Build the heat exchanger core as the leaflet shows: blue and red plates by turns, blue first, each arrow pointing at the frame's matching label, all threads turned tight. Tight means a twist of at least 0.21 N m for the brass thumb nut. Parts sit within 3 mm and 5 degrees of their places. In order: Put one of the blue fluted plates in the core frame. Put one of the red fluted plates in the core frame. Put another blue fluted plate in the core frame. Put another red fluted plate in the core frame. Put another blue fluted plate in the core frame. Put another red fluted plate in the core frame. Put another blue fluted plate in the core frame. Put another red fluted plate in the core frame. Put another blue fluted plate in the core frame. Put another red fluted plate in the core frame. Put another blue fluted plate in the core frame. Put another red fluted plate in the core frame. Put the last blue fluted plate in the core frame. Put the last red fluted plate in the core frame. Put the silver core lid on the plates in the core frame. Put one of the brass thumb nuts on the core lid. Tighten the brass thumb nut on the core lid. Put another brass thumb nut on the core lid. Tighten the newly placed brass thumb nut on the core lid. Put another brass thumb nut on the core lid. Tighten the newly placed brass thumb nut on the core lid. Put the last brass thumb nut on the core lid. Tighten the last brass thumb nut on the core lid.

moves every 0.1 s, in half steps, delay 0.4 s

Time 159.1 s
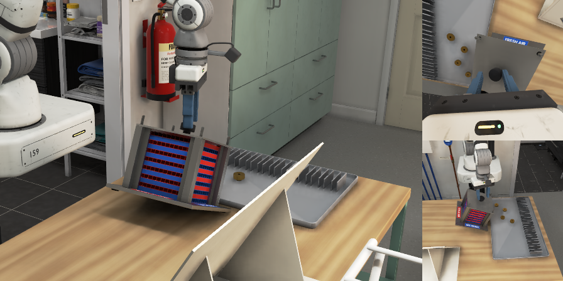C520 R492616581500600496483496402045e424500609

R502506514506502499509
hold
hold
R500500500500498500497
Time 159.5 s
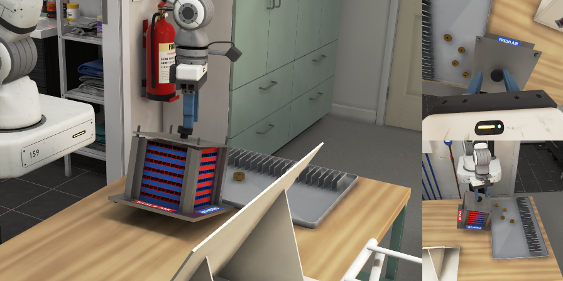C520 R493615582500600495484495401042e423500609

R506502511500494500500
R514506525500488500500
R527514549502476500500
R538526569502466500500
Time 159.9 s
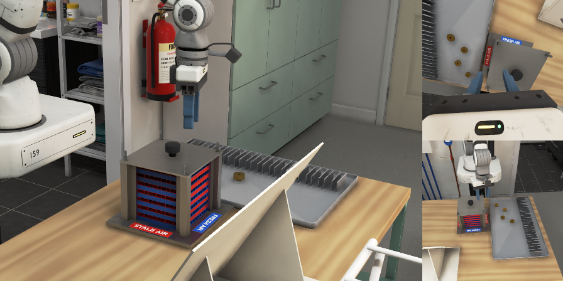C520 R493615582500600496484496401045e423500609

R539556575502460500500
R536586568504458501500
R531604560504458501500
R526608553504462501500
